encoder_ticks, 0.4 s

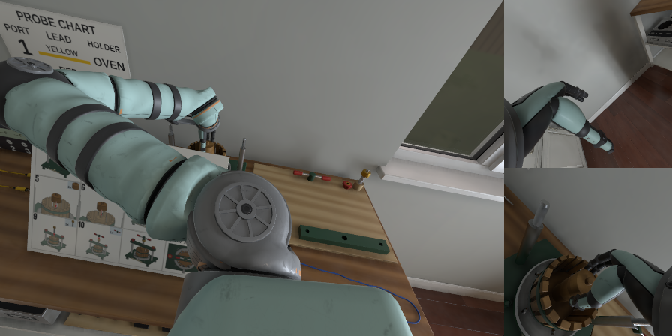R joints 106 36 115 119 -49 -58 -40, 218 -656 950, 0 0 -100, 0 -100 0, 52, tips 13 7 105, 18 71 105, 3 71 105. L joints -15 92 49 125 115 -93 62, 396 397 1072, 0 0 -100, -100 0 0, 81, tips 13 10 103, 18 -89 104, 3 -89 105. Torso joints 210. Base. Head -85 38. Camera 87 -86 1344, -3 -79 -62, -98 -9 17
3258,2461,3355,3398,1493,1385,1595,52,13,7,105,18,71,105,3,71,105,1876,3092,2606,3472,3353,991,2750,81,13,10,103,18,-89,104,3,-89,105,210,0,0,2048,1081,2480

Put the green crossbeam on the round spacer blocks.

3288,2462,3313,3402,1450,1371,1615,53,13,6,105,17,72,105,3,72,105,1876,3091,2607,3472,3353,990,2749,81,13,10,103,18,-89,104,3,-89,105,210,0,0,2048,1082,2480
